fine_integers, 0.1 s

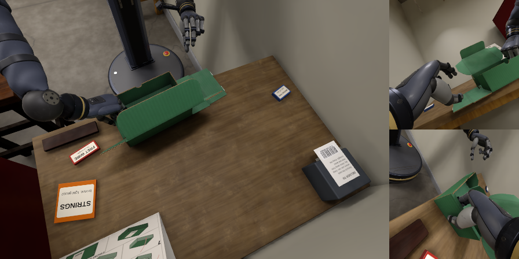R 604 -260 35, 22 9 -97, -35 94 0, 5, tips 17 34 124, 23 56 125, 6 52 124, -10 43 54, -22 42 51. L 478 63 92, 80 -35 -48, -48 8 -87, 52, tips 15 -13 124, 24 -80 125, 6 -80 125, -10 -40 66, -22 -39 60. Base. Camera 957 -207 631, -32 23 -92, 48 87 5
60368,-25986,3462,-5202,28582,667,485,1661,3406,12445,2300,5626,12478,576,5158,12367,-1019,4342,5434,-2194,4159,5108,47778,6310,9157,-13933,18776,-12064,5189,1521,-1346,12410,2382,-8030,12499,625,-8039,12463,-999,-4044,6567,-2156,-3889,5954,0,0,0

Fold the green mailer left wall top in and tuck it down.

60118,-26061,2541,-5225,28714,713,0,1735,5194,11846,2204,4990,12241,531,4673,12188,-1034,4310,5652,-2165,4180,5195,47956,6171,9066,-13952,18795,-12043,5145,1538,-1373,12410,2386,-8034,12497,628,-8042,12459,-1006,-4035,6488,-2112,-3938,5920,0,0,3
